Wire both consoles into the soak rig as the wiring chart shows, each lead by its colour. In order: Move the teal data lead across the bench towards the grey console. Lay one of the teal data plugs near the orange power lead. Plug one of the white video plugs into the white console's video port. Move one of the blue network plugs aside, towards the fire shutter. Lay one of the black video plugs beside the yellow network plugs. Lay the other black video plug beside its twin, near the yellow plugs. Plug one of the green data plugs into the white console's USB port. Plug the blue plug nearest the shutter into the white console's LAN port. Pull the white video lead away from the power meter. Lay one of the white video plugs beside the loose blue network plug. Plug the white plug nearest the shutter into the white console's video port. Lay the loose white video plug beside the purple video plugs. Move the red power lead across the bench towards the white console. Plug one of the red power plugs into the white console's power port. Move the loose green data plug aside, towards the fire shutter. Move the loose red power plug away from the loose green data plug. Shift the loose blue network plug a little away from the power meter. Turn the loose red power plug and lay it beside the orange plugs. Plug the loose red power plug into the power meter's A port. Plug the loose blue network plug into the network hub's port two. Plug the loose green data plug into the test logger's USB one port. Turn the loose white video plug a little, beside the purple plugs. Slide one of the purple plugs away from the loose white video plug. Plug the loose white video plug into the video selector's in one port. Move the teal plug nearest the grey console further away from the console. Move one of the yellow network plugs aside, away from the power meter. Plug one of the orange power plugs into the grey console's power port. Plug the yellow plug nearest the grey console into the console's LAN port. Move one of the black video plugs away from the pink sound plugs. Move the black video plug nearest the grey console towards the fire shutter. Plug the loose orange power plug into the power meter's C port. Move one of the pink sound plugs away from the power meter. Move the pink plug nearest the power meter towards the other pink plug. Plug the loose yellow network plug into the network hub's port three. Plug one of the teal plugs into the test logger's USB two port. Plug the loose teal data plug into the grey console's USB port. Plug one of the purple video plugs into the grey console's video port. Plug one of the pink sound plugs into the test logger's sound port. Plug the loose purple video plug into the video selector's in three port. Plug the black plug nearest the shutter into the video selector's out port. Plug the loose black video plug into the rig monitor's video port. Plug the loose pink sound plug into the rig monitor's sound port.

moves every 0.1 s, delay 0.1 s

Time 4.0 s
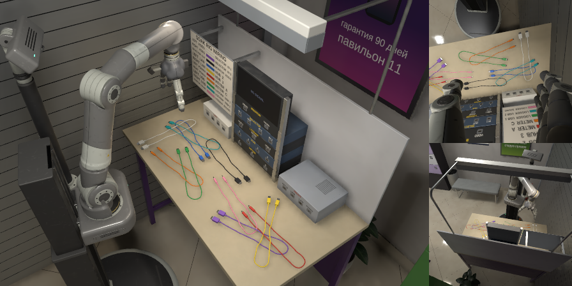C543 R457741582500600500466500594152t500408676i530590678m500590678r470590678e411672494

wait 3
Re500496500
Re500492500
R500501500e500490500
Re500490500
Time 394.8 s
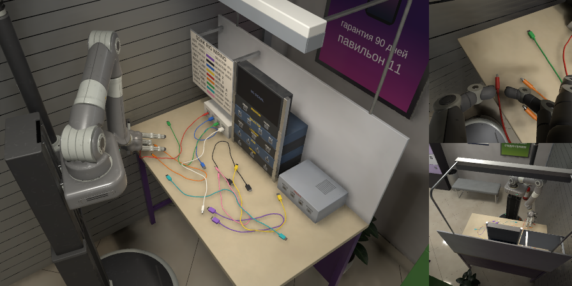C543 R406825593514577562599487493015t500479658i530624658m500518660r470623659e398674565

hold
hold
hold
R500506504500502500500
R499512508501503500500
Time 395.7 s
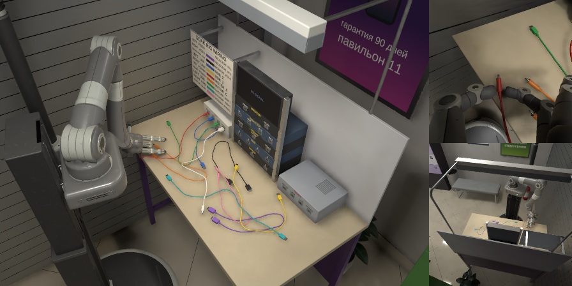C543 R406831595516576563599487490015t500479658i530624658m500518660r470623659e398681568

hold
Rt500500501
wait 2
Rt500504501m500495500r500502498
hold
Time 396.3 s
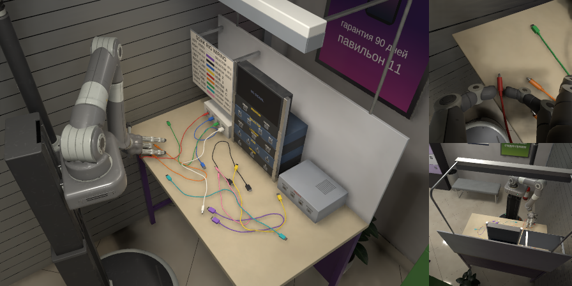C543 R406832595516576563599488490014t500480657i530624658m500518660r470623659e398682568

R502501500m500495500
Rt500503501m500495500
R501501500t500503501m500495500
Rt500498501m500499500
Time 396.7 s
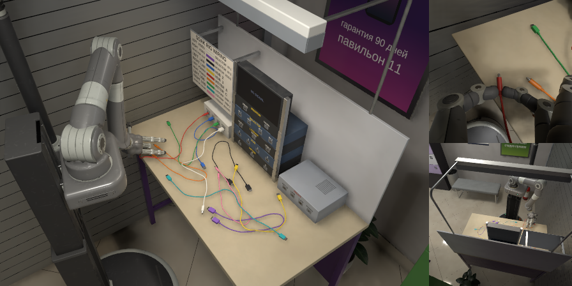C543 R406832595516576563599487490004t500484657i530624658m500512660r470622659e398682568

Rt500500499i500500499m500497497r500502498
Rt500501498i500496504m500495496r500497502
Rt500501499i500493506r500494505
Rt500502499i500493505m500495498r500493505
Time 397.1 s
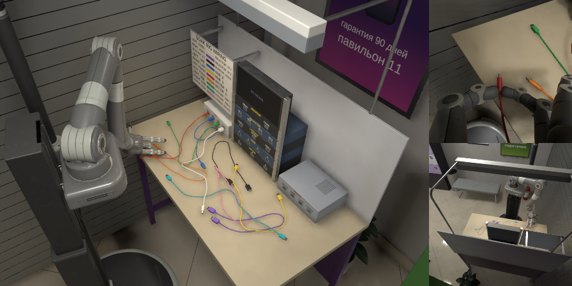C543 R406832595516576563599487490004t500484657i530621661m500511660r470621661e398682568

Ri500494505r500493505
Rt500503499i500495504r500494505
Ri500494504r500495504
R499501500t500505498i500498501m500492496
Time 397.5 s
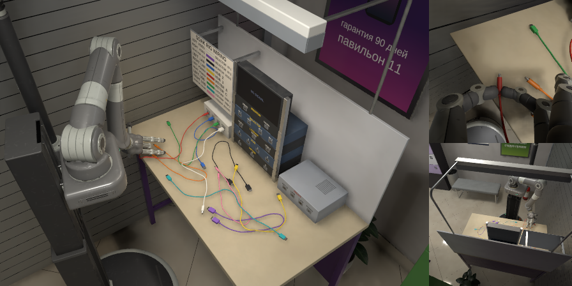C543 R406832595517576562598486490004t500484657i530614666m500511660r470616664e397682568

R500499500t500508496m500488493r500495504
R500497500500500502500i500503498m500487493r500494504
R500496500t500509495i500503498r500494504
R500490500502500501500r500495504e501493497
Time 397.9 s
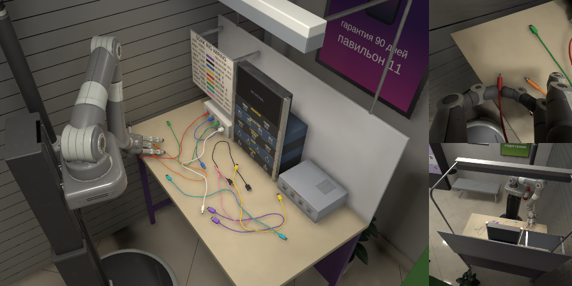C543 R406831595517576562599486490003t500484658i530606672m500511660r470614666e398681568

R501481499505500501500i500502499r500493505e501489496
R502476499509500500500t500508496m500488493r500494504
R503477499513501499500t500507496m500490494r500498501
R506477499516503498500m500488493r500501499
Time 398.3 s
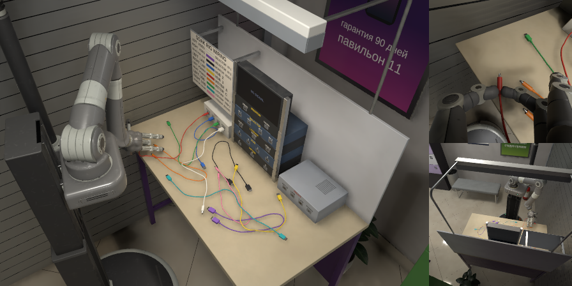C543 R407824594517572567599487489003t500484658i530607671m500511661r470607671e398677566

R509475500516506497500t500508495m500487492r500499500
R513472500513510498500t500509495m500486492r500497502e505501500
R521470501508514499500r500496502e503485494
R529474503504516499500r500496502e504478490
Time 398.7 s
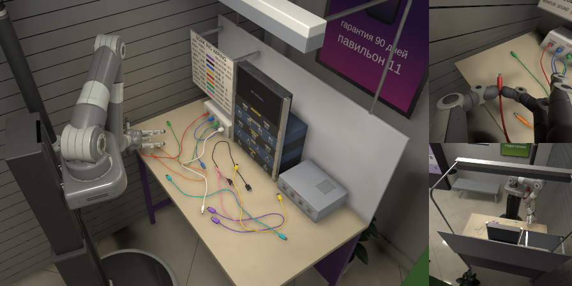C543 R411812595525556579597488478003t500484658i530608670m500511661r470605672e402679567

R537482504502518499500e507480491
R543490504501518500500r500497501e510486492
R547497504500517500500t500508496m500488493r500497501e513492494
R548502503500516500500t500509495m500486492r500497501e516498496
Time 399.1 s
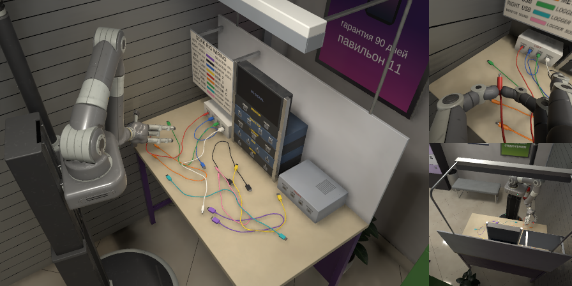C543 R427804596545553572588489453003t500484658i530608670m500511661r470600674e405670562

R549504503500516500500r500496502e515501498
R548506503500517500500
R547506502500517500500
R544506501500517500500
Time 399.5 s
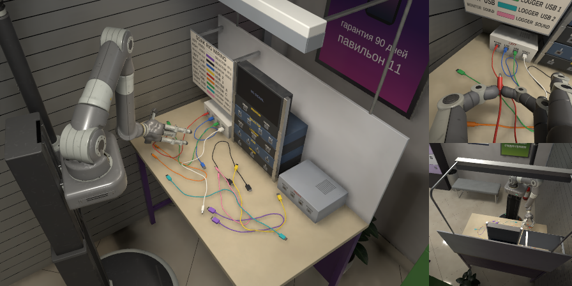C543 R449805597562553558573489433003t500485658i530608670m500511661r470596676e412670561

R541505500500518500500
R540506498500517500500
R542507497500514500500
R545507493499510501500
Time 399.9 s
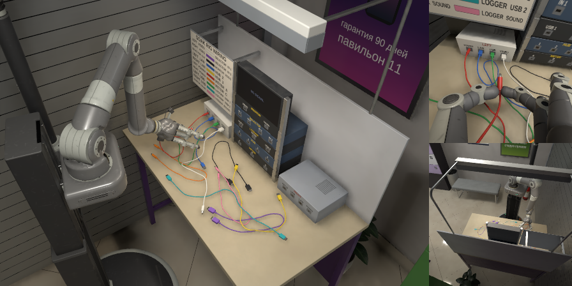C543 R468808597575553540553489416003t500485658i530608670m500511661r470595677e417673561

R547508488
R546509483498501504500
R545509479495500509500
R545509477493499513500
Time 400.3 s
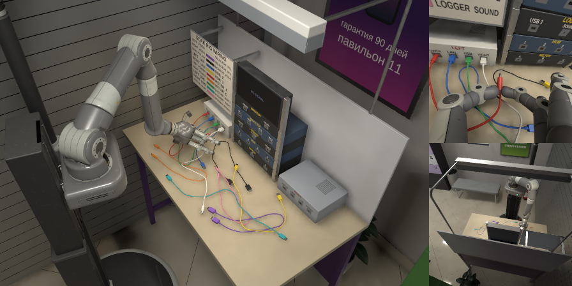C543 R489812592577556532545489411003t500485658i530608670m500511661r470595677e429676558

R544510476493499514500
R542512484494499513500
R540515497494499510500
R533515507496500507500
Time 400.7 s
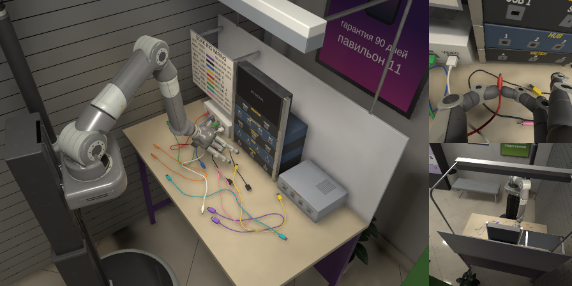C543 R508818583564572526548489413003t500485658i530608670m500511661r470595677e445673547

R522512513
R512507512
R504502506
Rt500508495m500489494
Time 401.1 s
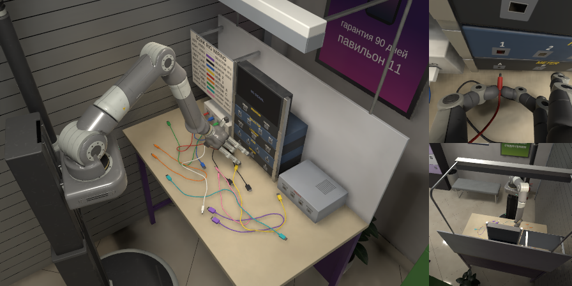C543 R519823587560577524548489413003t500485658i530608670m500511661r470595677e448679548

Rt500505496i500499500m500493496r500499500
Rt500504497m500494497
R502500501499499500500i500498501
R504499503497499500500i500495503
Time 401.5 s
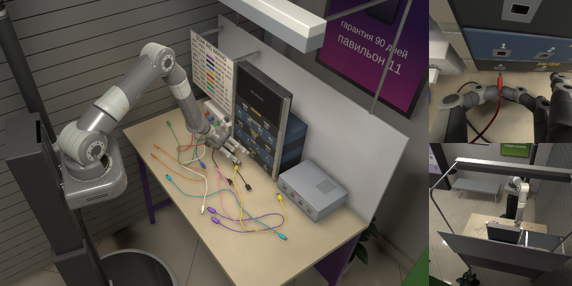C543 R519823587560577524548489413003t500484658i530607671m500511661r470594677e448679548

R505499505497500500500i500494503
R504499505t500505497i500496502m500493496r500501500
R504499503i500497501
R504500501i500496502
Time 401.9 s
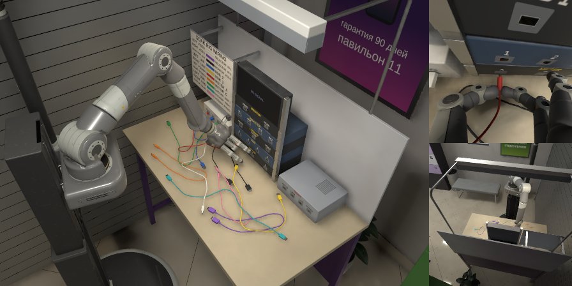C543 R521823589560577522549486414003t500485658i530601674m500511661r470594677e445680551

R503500501i500496502
Ri500496502
Rt500506496m500491495
Rt500507496m500490495
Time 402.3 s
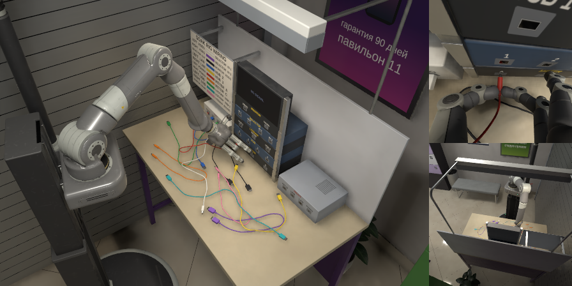C543 R522823589560577521549486414003t500485658i530597676m500511661r470595677e445681551

R501499501t500508495i500498500m500488493
R501500500502499497500t500509494m500486492
R502501500505499491500
R502501499508498487500t500508495m500488493
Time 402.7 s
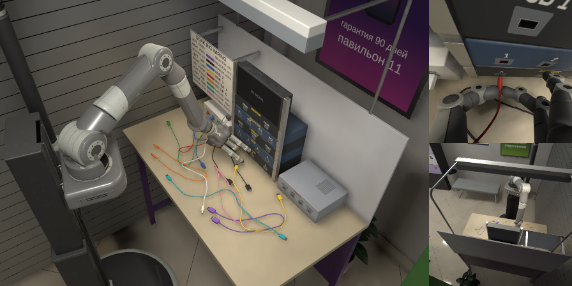C543 R522823589562575523549486414003t500485658i530594676m500511661r470595677e446681550

R501501499509497486500t500509495m500486492
R501500499508496486500
R501501499508496486500
R501501500509496486500e504528505
